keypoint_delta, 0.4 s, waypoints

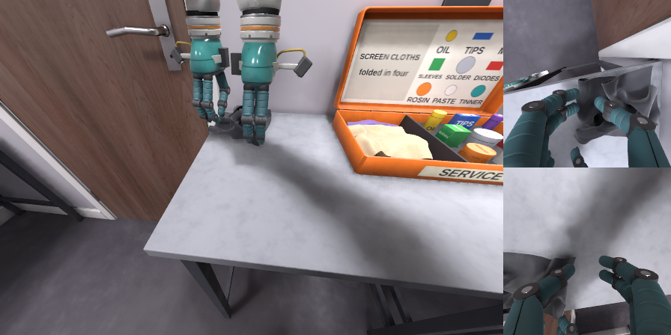R 11 175 307, -1 100 -10, -14 -10 -98, 34, tips 0 -26 145, 12 25 147, -12 25 147. L -84 176 390, 0 100 -1, 37 1 93, 21, tips 0 19 145, 12 -18 146, -12 -18 146. Base. Head 8 42. Camera 227, 0 67 74, 100 0 0

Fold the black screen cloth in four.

R498517500500500501500500501t500500500i500500500m500500500 L501519503502499505499500497t500501500i500499500m500499500 B500500500
